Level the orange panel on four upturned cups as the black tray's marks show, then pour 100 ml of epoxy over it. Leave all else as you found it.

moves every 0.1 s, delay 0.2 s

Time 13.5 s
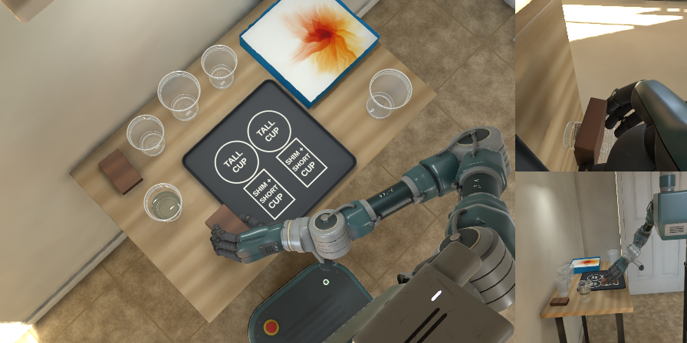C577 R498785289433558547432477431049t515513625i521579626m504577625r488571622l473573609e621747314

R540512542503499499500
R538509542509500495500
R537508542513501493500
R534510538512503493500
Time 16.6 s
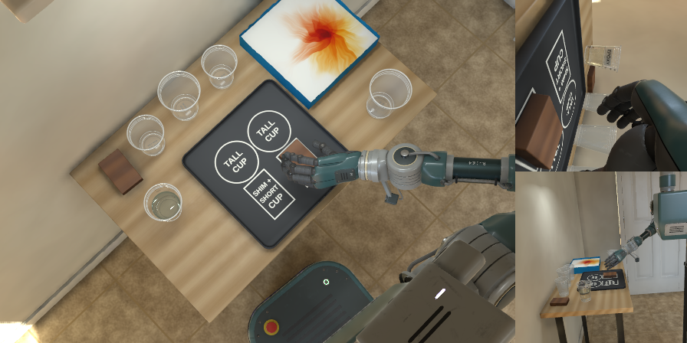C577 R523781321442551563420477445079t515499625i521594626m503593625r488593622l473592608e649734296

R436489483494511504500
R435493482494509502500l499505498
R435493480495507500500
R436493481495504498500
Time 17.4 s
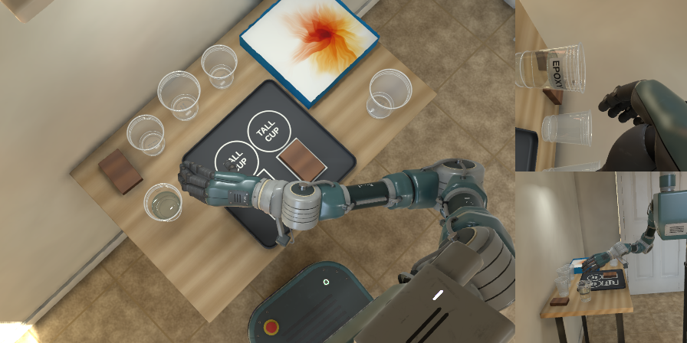C577 R469774308453561564412472462081t515498625i521594626m504595625r488595622l473594608e596767304

R437497492498484486500
R438506499495482483500
R442516506491483481500
R456528515487489481500
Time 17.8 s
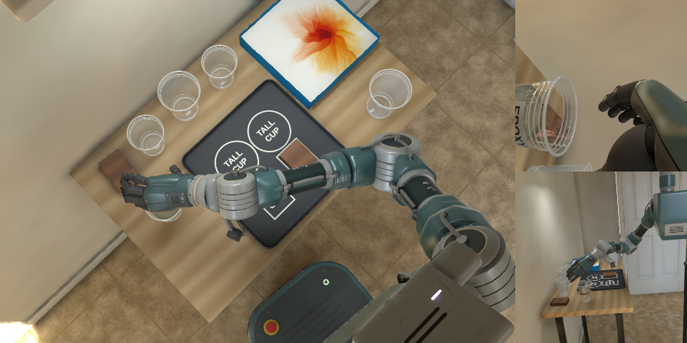C577 R442776305455574550418489443081t515498625i521594626m504595625r488595622l473594608e565756316

R472535521485496483500
R487532519487501488500
R495521513492503493500
R499511506496502497500
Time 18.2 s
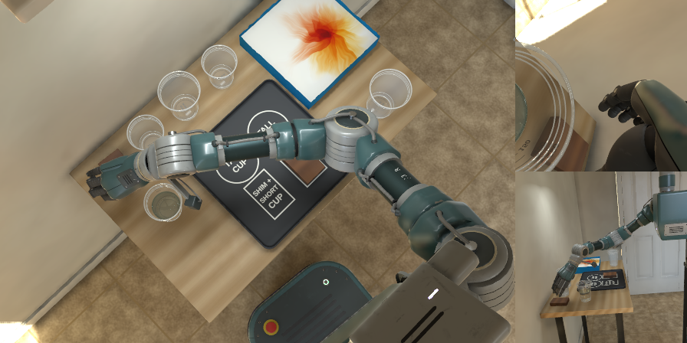C577 R432790312471590533420496440081t515498625i521595626m504595625r488595622l473594608e546744319

hold
hold
hold
R498505500t500502500i500498500m500497500r500499500l500498501
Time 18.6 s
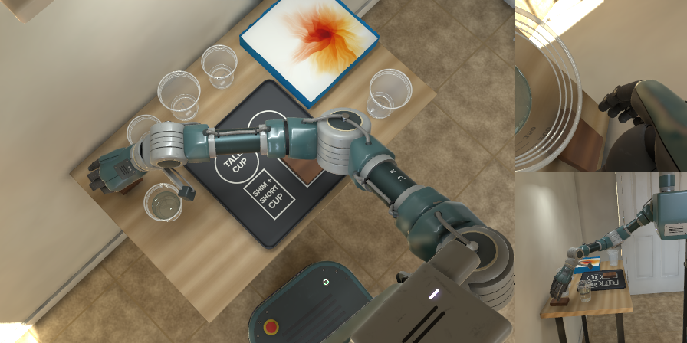C577 R432792313473591532419496441081t515498625i521595626m504595625r488595622l473594608e545744318

R495512501501499500500t500504500i500496500m500495500r500496500
R493517502
R494518504500499500500t500504500i500497500r500497500
R495517503t500510500i500495500m500497500
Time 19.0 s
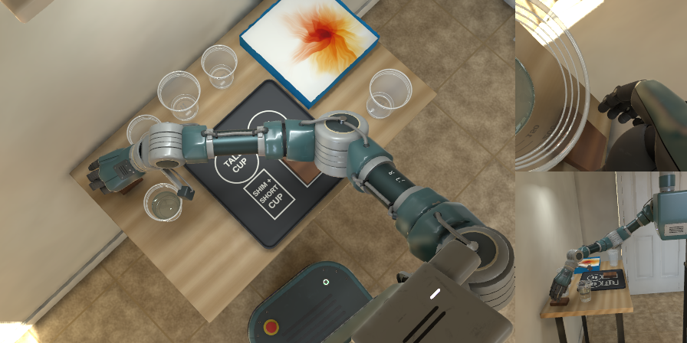C577 R430796314473591532420497441074t515502625i521591626m504591625r488592622l473592608e543744316

R497513503t500501500i500499500m499500500
R498507501t500507500i500496500m500498500
Rt500496500i500502500m500501500
hold
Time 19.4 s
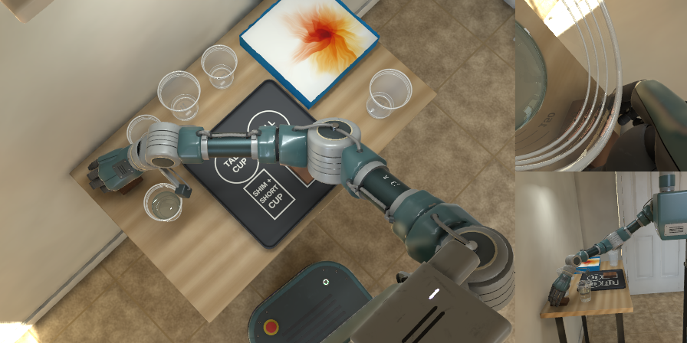C577 R428802316473591532420497440065t515508625i521587626m504589625r488591622l473592608e541745314

hold
hold
hold
hold
R501499498
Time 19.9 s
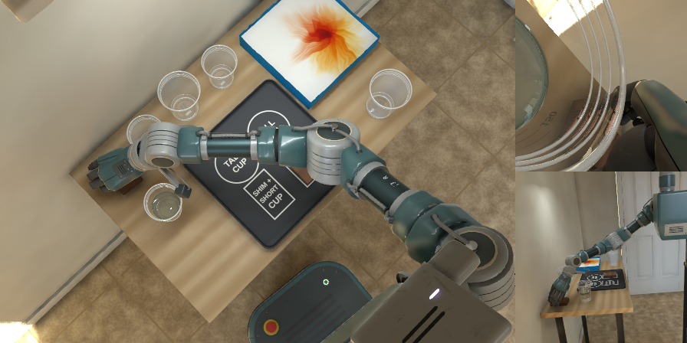C577 R428802316472591532420497440071t515504625i521590626m504590625r488591622l473592608e541746314

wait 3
Rt500503500i500496500m500495500r500496500l500495501
hold
Ri500496500m500495500r500496500l500495500
Rt500503500i500496500m500495500r500496500l500496500
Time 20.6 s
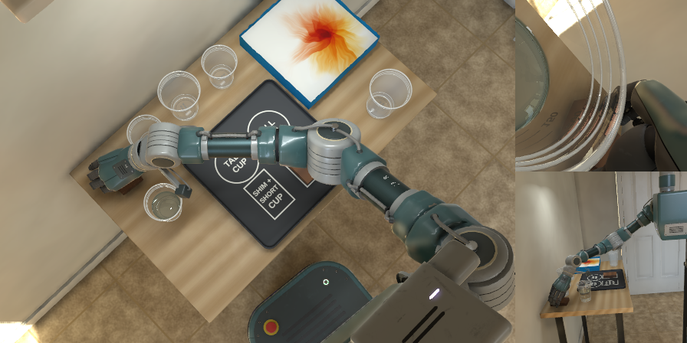C577 R428801316473591532420497440067t515505625i521588626m504587625r488589622l473588609e541746314

Ri500496500m500495500r500496500l500496500
Rt500503500i500496500m500495500r500495500l500495500
R500500499t500503500i500495500m500495500r500495500l500495500
Rt500503500i500495500m500495500r500495500l500496500
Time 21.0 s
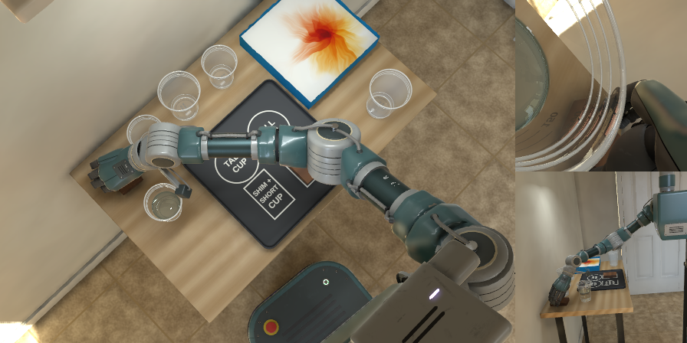C577 R428801316472591532420497440058t515509625i521582626m504580625r488583622l473582609e541746314

Rt500499500i500495500m499500500r500495500l500495500
Ri500495500m500501500r500495500l500495500
Ri500494500r500494500l500495500
Rt500507499i500497499m500497499l500499500
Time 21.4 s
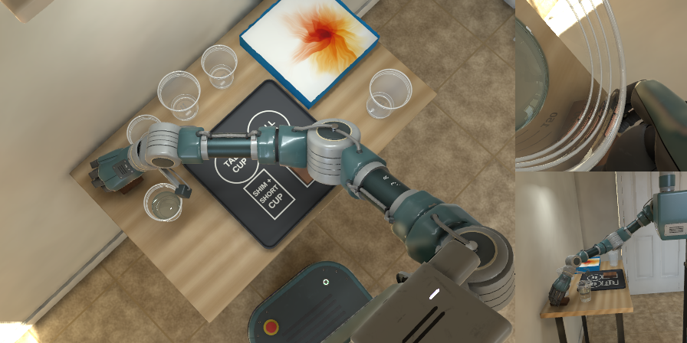C577 R428801316472591532420496440055t515508625i521577626m504579626r488577622l473575609e541746314

Rt501514499i500495499m500495499
Rt501520498i500493499m500494499
R500493499t500518498r500496499
R500483499t500519498i500489498m500493499l500498500
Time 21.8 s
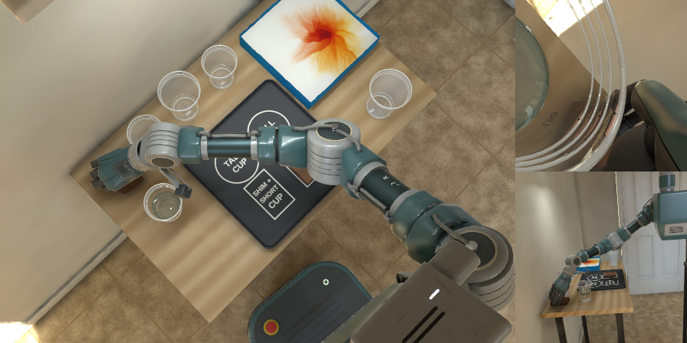C577 R428802316472591532420496440052t516510624i521576625m504578625r488574622l473574609e541746314

R500468499
R500456498l500498500
R500448499
R501446498
